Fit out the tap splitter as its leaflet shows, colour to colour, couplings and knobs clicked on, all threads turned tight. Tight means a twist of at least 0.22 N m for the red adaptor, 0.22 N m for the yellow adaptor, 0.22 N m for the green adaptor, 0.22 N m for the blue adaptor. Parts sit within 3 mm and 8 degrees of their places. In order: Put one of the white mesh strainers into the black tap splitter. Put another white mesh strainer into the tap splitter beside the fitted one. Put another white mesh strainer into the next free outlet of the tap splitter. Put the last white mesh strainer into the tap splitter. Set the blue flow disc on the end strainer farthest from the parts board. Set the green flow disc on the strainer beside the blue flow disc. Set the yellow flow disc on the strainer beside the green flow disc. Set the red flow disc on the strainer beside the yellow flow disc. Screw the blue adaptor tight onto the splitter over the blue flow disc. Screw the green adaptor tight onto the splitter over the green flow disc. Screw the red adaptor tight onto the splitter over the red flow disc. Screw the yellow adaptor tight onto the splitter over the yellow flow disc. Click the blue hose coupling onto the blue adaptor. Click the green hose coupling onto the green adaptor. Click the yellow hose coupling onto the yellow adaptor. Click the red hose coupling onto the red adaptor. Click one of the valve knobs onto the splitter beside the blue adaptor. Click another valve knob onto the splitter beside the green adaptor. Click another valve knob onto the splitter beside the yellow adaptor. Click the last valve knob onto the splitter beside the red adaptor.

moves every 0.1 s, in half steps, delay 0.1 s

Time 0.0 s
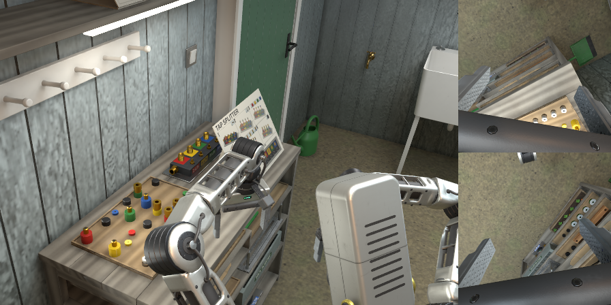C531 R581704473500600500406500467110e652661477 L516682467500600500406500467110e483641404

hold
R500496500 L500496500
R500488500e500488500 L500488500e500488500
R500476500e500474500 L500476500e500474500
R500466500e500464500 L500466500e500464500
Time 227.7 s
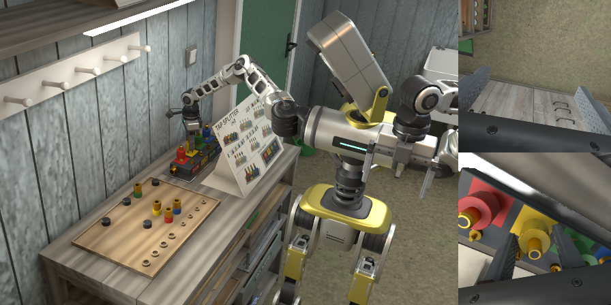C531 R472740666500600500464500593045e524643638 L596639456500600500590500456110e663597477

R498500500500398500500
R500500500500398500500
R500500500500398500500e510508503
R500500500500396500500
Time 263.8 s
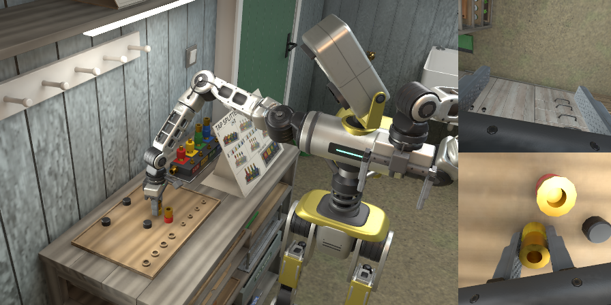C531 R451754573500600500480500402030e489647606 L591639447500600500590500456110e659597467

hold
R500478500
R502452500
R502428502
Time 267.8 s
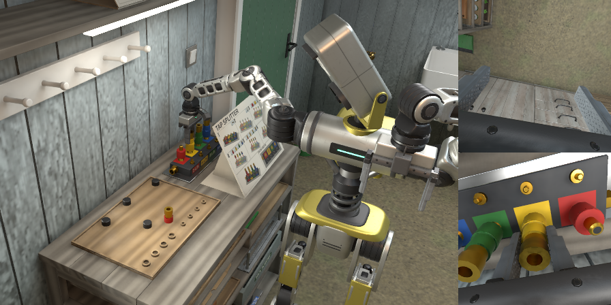C531 R472735666499600501457500410031e529651633 L592639446499600500590501456110e659597467

hold
hold
R500522500
R500512498
R500502498
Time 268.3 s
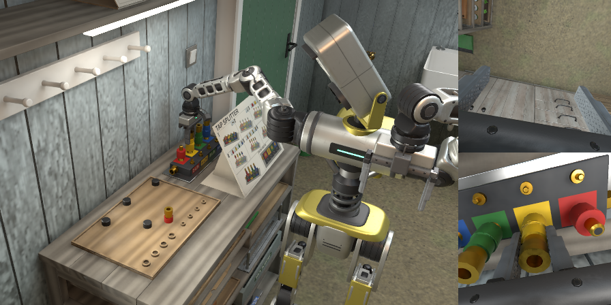C531 R472735666499600500457500410030e529651633 L591639446500600500590500456110e659597467

R500494500
R500492500
hold
hold
R500496500500502500512
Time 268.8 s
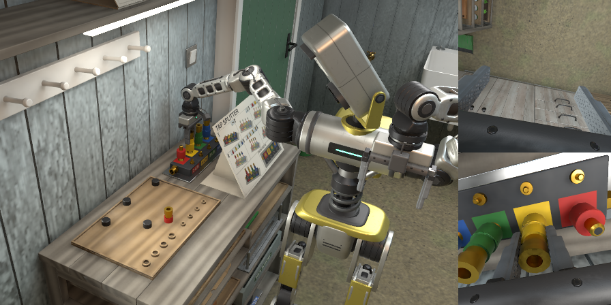C531 R472735666500600500457500410030e529651633 L591638447500600500590500456110e659597467

R500498500
R502502498
hold
hold
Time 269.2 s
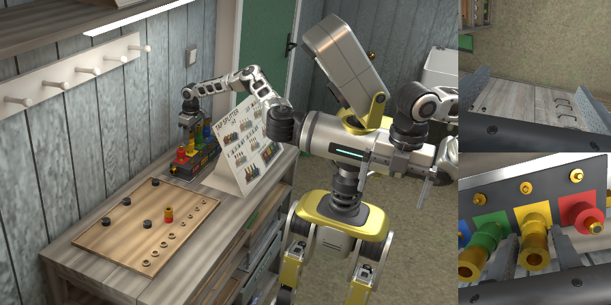C531 R472735666500600500456500410042e529651633 L591638447500600500590500456110e659597467

hold
hold
hold
R500478500
R500452500500500500504
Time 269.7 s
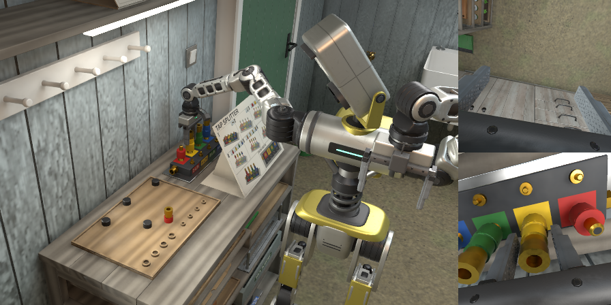C531 R472735666500600500456500410042e529651633 L591638447500600500590500456110e659597467

R500430498
R496424489
R487448466500498500500e501454492
R479480440500496500500
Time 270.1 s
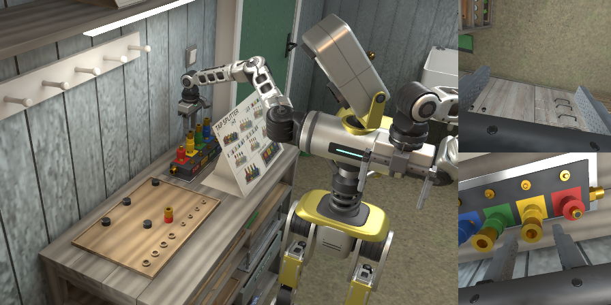C531 R472720664500600500456500410046e532642632 L591638447500600500590500456110e659597467

R470504421498492500500
R467516410498490500500
R472522403500488500500
R477522401500488500500
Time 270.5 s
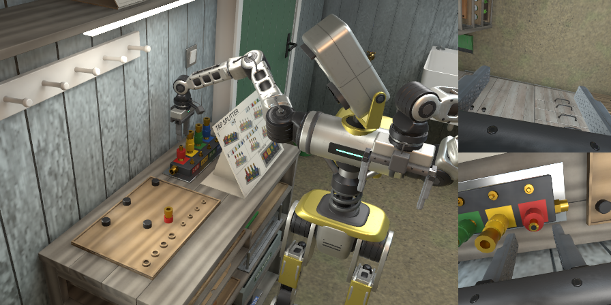C531 R465721646500600500462500408046e530637630 L591638447500600500590500456110e659597467

R483520400500486500500
R489522401500484500500
R495522400498484500500
R497522400498486500500
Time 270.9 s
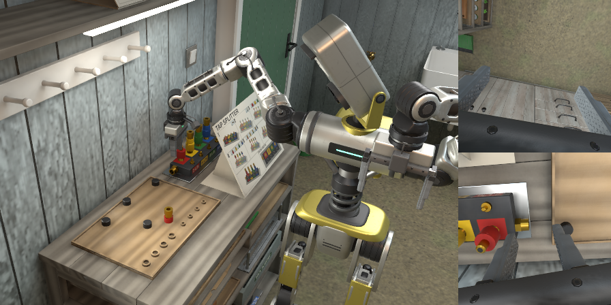C531 R462726624500600500472500404046e524634628 L591638447500600500590500456110e659597467

R497520398500486500500
R499520399500484500500
R499522401500484500500
R499522401500486500500
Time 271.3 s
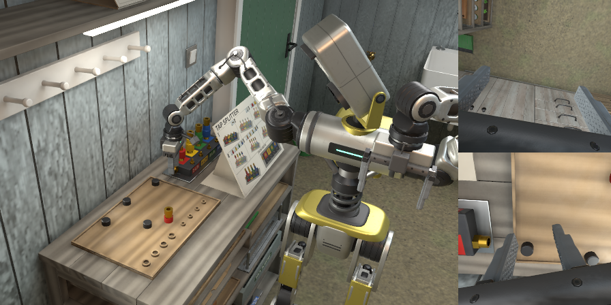C531 R462731602500600501484501401046e516632624 L591639447500600500590500456110e659597467

R499522399498486500500
R499522399498488500500
R497520400500490500500
R498520405500490500500
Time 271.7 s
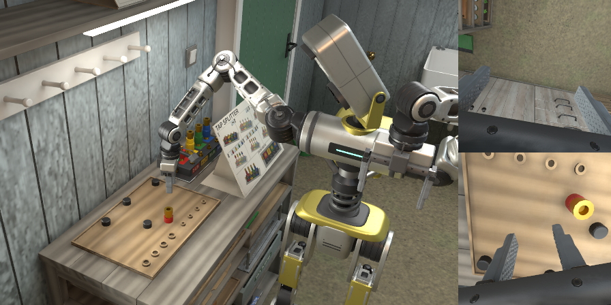C531 R462735580500600500493500400046e505634618 L591638447500600500590500456110e659597467

R500518421
R501512443
R501506470
hold
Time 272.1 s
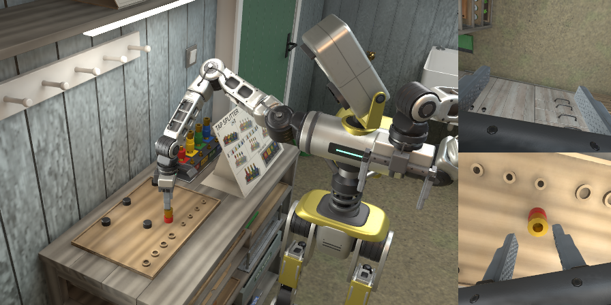C531 R462739564500600500497500400046e495639611 L591639447500600500590500456110e659597467

hold
hold
R500522500
R500544500
R500552500
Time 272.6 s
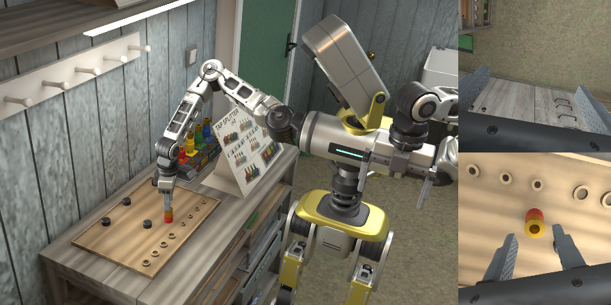C531 R462741564500600500497500400046e494640610 L591638447500600500590500456110e659597467

R498550502
R500540502
R500530500
R500520500
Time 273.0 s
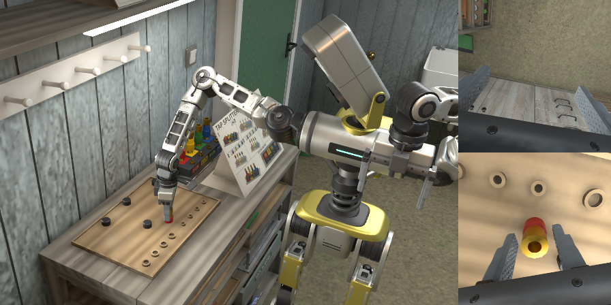C531 R462751564501600500497500400046e489644606 L591638447500600500590500456110e659597467

R500512500
hold
hold
R500500500500500500470
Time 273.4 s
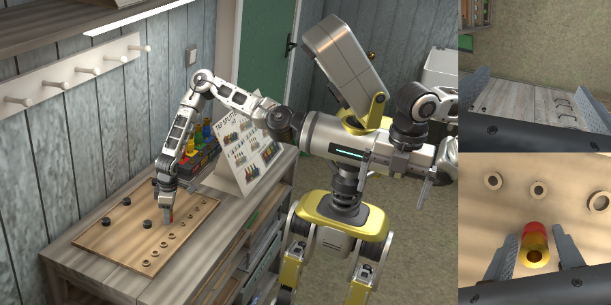C531 R462754564500600500497500400046e488646605 L591638447500600500590500456110e659597467

hold
hold
hold
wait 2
R500478500e512494514
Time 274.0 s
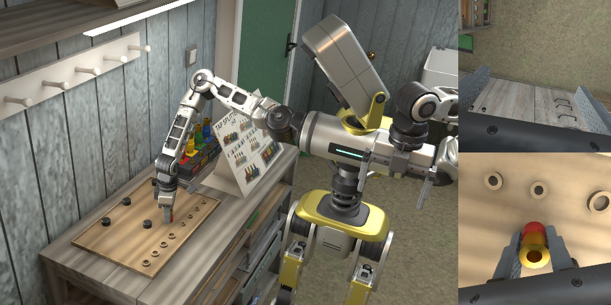C531 R462754564500600500497500400030e488646605 L591639447500600500590500456110e659597467

R501456504e523482524
R501446520e532474531
R502448541500504500500
R502458567500518500500
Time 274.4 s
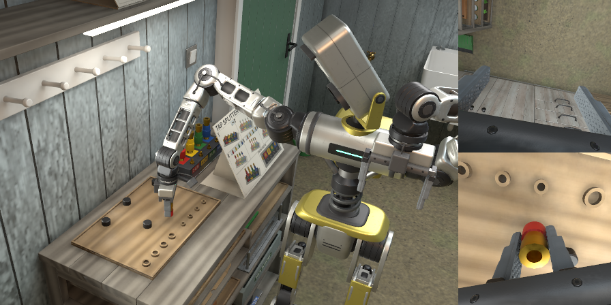C531 R462746566500600500497500400030e492642609 L591638447500600500590500456110e659597467

R503470587500528500500
R503476598500536500500
R503478600500538500500
R505478598500536500500e556482533
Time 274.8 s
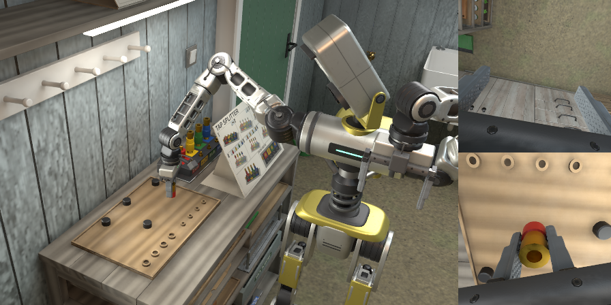C531 R462739583500600500478500403030e503634617 L591639447500600500590500456110e659597467

R503476598500532500500
R503476600502520500500
R503476600
R503476598
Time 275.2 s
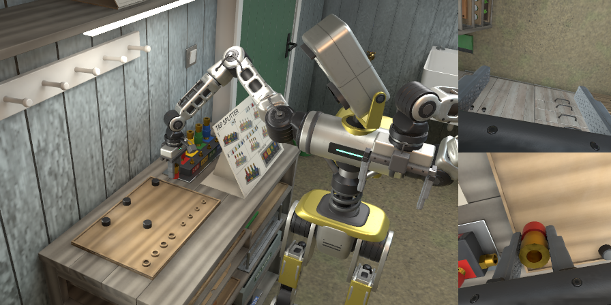C531 R463735602500600500457500410030e514631623 L591638447500600500590500456110e659597467

R505478598
R505478598
R503476598
R503476598
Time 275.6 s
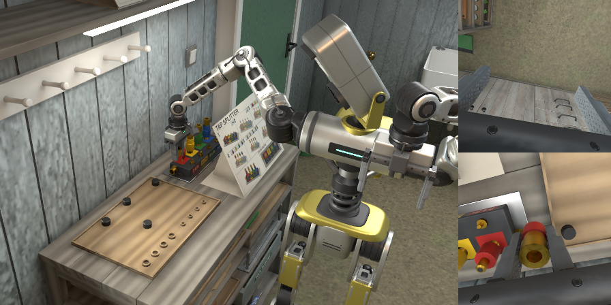C531 R464729627500600500456500410030e523633627 L591639447500600500590500456110e659597467

R504478596
R502482577
R502486555
R502494527
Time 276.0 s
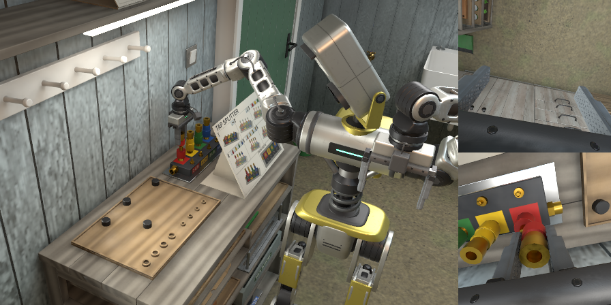C531 R465724647500600500456500410030e527637630 L591638447500600500590500456110e659597467

R501498508
hold
hold
R498516500
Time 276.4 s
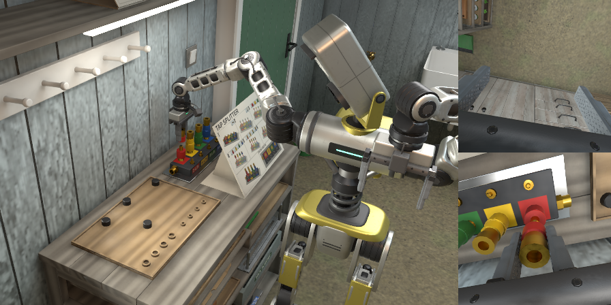C531 R465723650500600501456500410030e527638630 L591639447500600500590500456110e659597467

R498530500
R498530500498500500500
R500524500
R500524500
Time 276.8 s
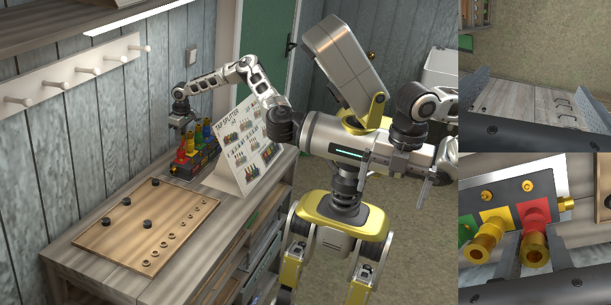C531 R464729651500600500456500410030e526641630 L591638447500600500590500456110e659597467

R500526500
R500528500
R500534500
R500538500
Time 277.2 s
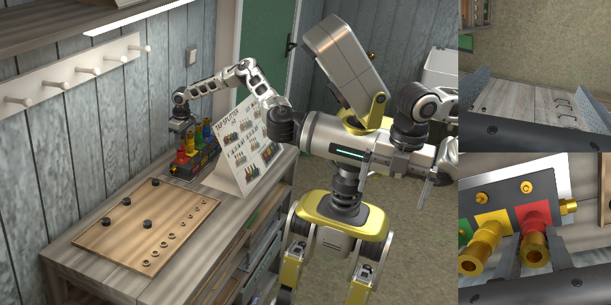C531 R464733650500600500456500410030e525644631 L591639447500600500590500456110e659597467

R500546500
R500542500
hold
hold
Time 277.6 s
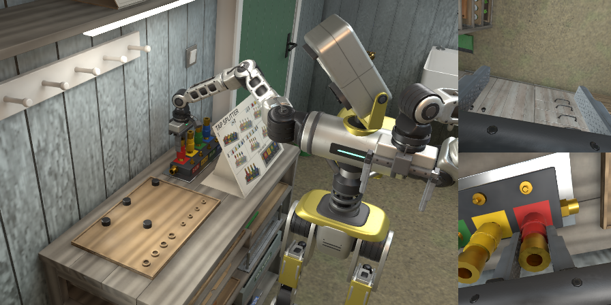C531 R464736651499600500456500410031e524646631 L592639446499600500590501456110e659597467

hold
R500520500
R500510500
R500502500
R500494500
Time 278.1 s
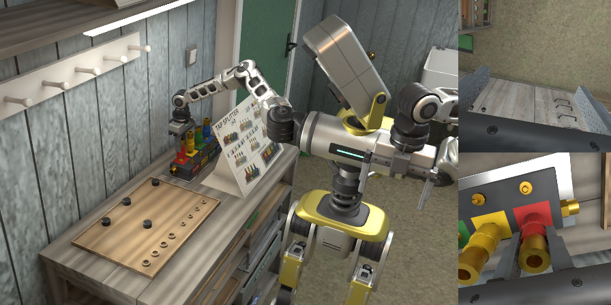C531 R464736650499600500456500410030e524646631 L591639447500600500590500456110e659597467

R500492500
hold
hold
R500496500500500500512
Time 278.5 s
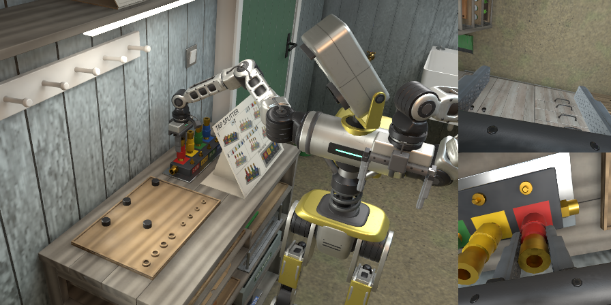C531 R464736650500600500456500410030e524645631 L591638447500600500590500456110e659597467

R500498500
R502500500
hold
hold
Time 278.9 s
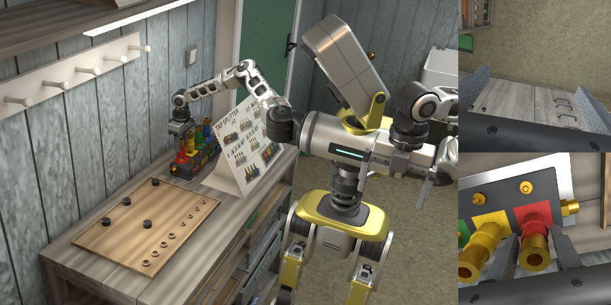C531 R464735651499600500456500410042e524645631 L591638447500600500590500456110e659597467

R500502498
hold
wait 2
R500476500
R500448500500500500503
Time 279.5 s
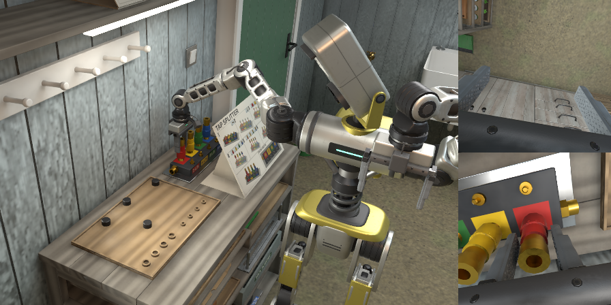C531 R464735650500600500456500410042e524645631 L591638447500600500590500456110e659597467

R501426496
R498422486
R492450458500498500500
R485486429500496500500
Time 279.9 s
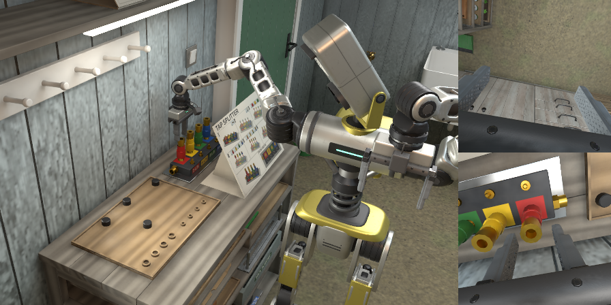C531 R464720648499600500456500410045e528637630 L591638447500600500590500456110e659597467

R479512410500492498500
R477524401500490500500
R479530398498490500500
R479532398498488500500
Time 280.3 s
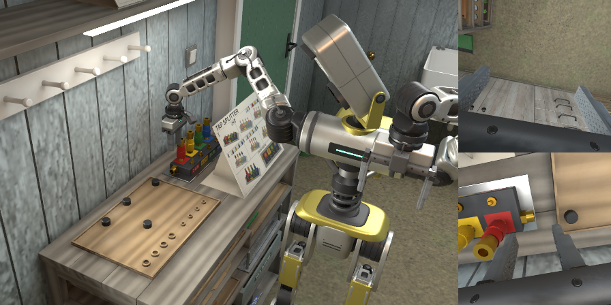C531 R460723628500600500462500408045e524632627 L591638447500600500590500456110e659597467

R479532398500486500500
R479532398500486500500
R479532398500486500500
R479532398500488500500
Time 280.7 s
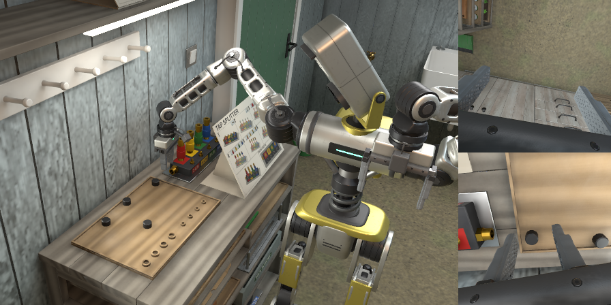C531 R455730605500600500471500404045e513633623 L591638447500600500590500456110e659597467

R479532398498488500500
R477530397498486500500
R477530397500488502500
R479532400500488502500
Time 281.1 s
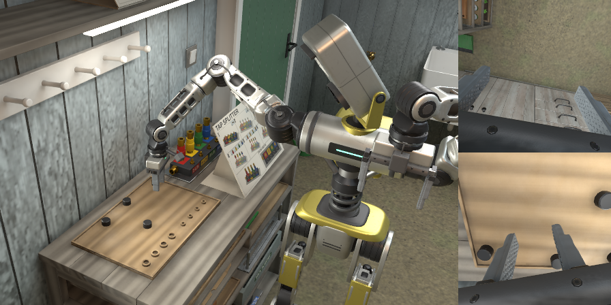C531 R451736583500600500481500402045e500637615 L591638447500600500590500456110e659597467

R479532400500490500500
R481530402500492500500
R484524419
R487518441
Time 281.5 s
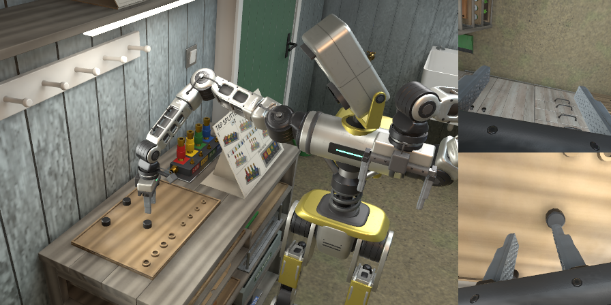C531 R446743561500600500488500401045e488646605 L591639447500600500590500456110e659597467

R493508469
hold
hold
hold
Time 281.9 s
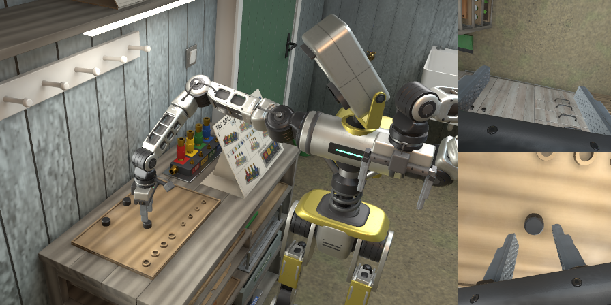C531 R445745555500600500488500401045e484650600 L591638447500600500590500456110e659597467

R500522502
R500542502
R500542500
R500530500500498500500
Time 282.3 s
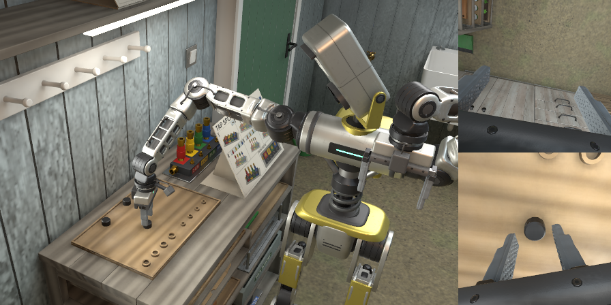C531 R445751555500600500488500401045e483651599 L591639447500600500590500456110e659597467

R500520500
R500512500
hold
hold
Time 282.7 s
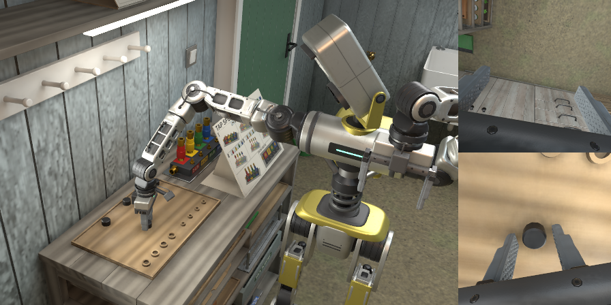C531 R445754555500600500489500401045e482653597 L591639447500600500590500456110e659597467

R500500500500500500471
hold
hold
hold
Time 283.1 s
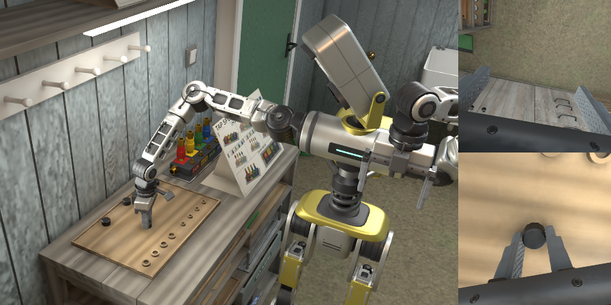C531 R445755555500600500489500401028e482653597 L591639447500600500590500456110e659597467

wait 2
R500476500
R501452506
R506444525
R515448547500504500500
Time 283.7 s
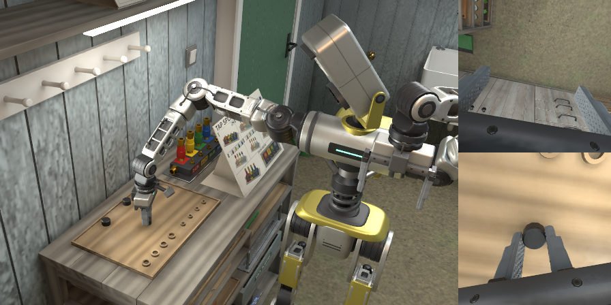C531 R445749556500600500489500401028e483651599 L591639447500600500590500456110e659597467

R521458572500518500500e545458551
R527470591500532498500e551460552
R530474598500542498500
R532474598500548500500
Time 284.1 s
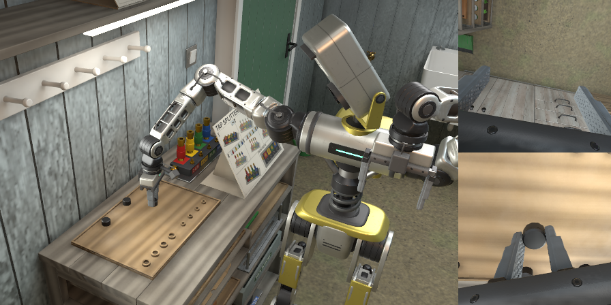C531 R449740571500600500476500403028e493642609 L591639447500600500590500456110e659597467

R531474600500552500500
R529474600500554500500
R529476600500552500500
R530476598500550500500
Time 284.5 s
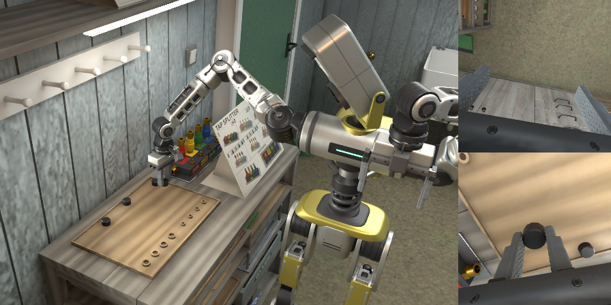C531 R456734593500600500441500419028e505633618 L591639447500600500590500456110e659597467

R529474600500546500500
R529474600500538498500
R529474600500524498500e557496525
R530474598502510500500
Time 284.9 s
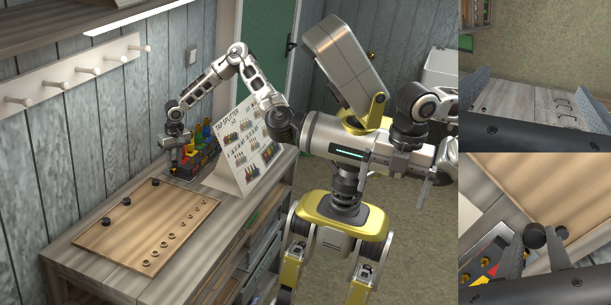C531 R462729612500600500419500442028e518628623 L591639447500600500590500456110e659597467

R534474598
R538474597e541492508
R542478595e521478495
R544482594e504468486
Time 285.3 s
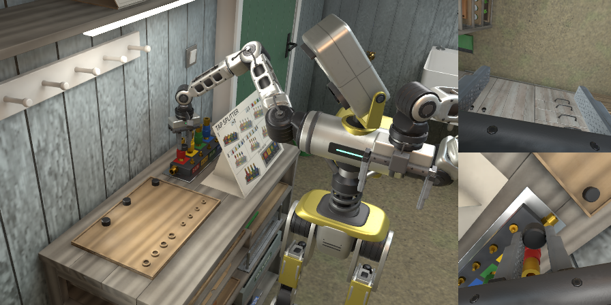C531 R470723636500600500415500448028e529627627 L591639447500600500590500456110e659597467

R546488594500500500500e498478490
R548496594e500496498
R551504593e505514509
R551512591e511532518
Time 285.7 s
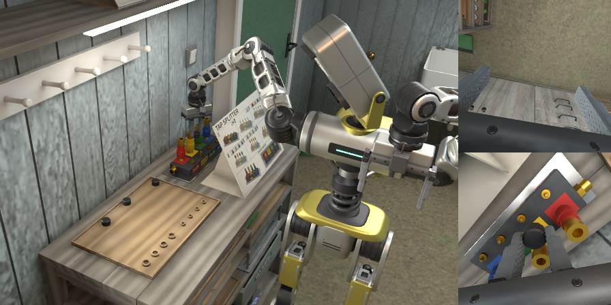C531 R479720654500600500414500448028e530624625 L591639447500600500590500456110e659597467

R549526588e513550524
R548540586e512566526
R546548584
R545550580
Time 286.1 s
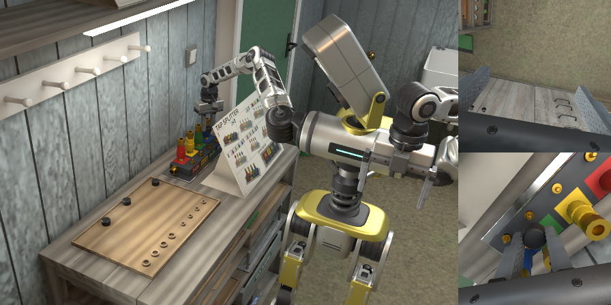C531 R490724674500600499414499448028e533634630 L591639447500600500590500456110e659597467

R537542564e506586515
R525530546e503574509
R513516524
hold
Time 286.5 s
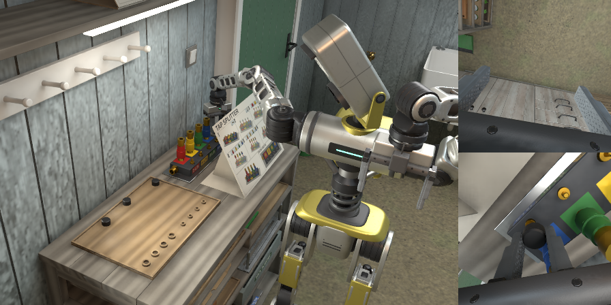C531 R499734690500600499415499448028e534653634 L591639447500600500590500456110e659597467

R500500500
hold
R500502500
R500514502
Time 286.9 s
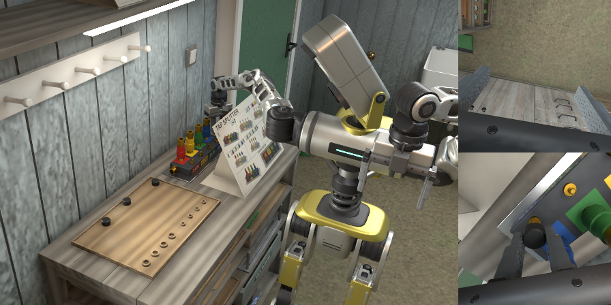C531 R500736692500600500415500448028e534654634 L591639447500600500590500456110e659597467

R498528502
R498530500
R500524500
R500520500e502524498
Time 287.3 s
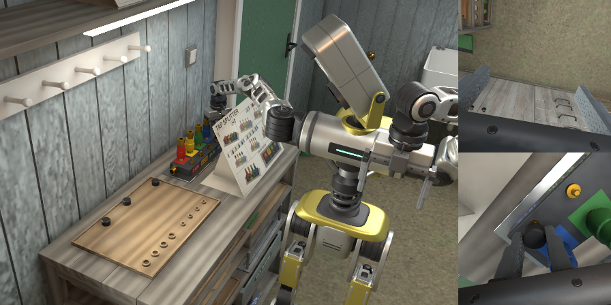C531 R499741692500600500415500448028e533659634 L591638447500600500590500456110e659597467

R500522500e500530500
R500524500
R500524500
R500532500
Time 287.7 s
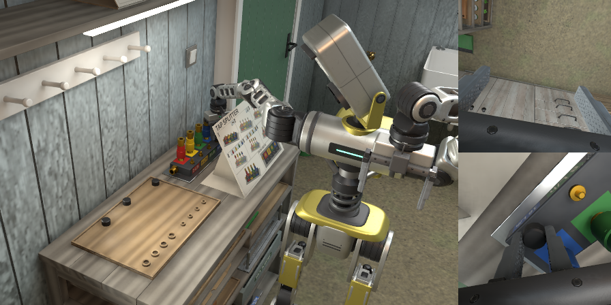C531 R499744692500600500415500448028e533664633 L591639446500600500590500456110e659597467

R500540500
R500542498
hold
R500542498
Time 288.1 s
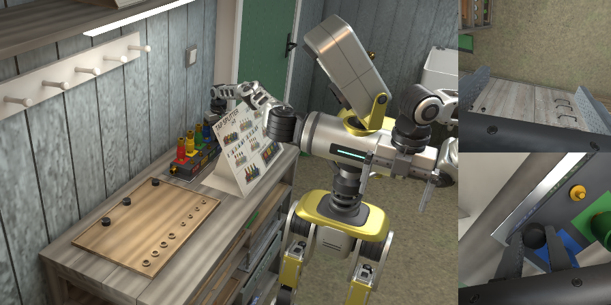C531 R499744692499600501415500448028e531665633 L592639446500600500590501456110e659597467

hold
R500540498
R500530500
R500518500
R500506500
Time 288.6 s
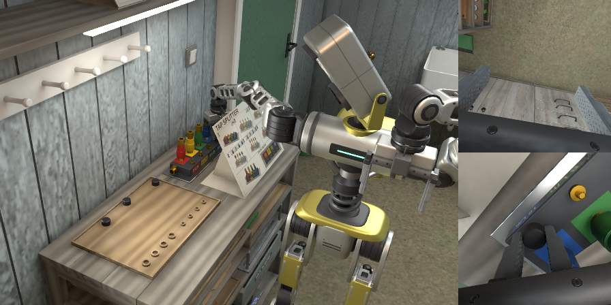C531 R499744692499600501415500448027e532665633 L592639446500600500590501456110e659597467

R500494500
R500492500
hold
hold
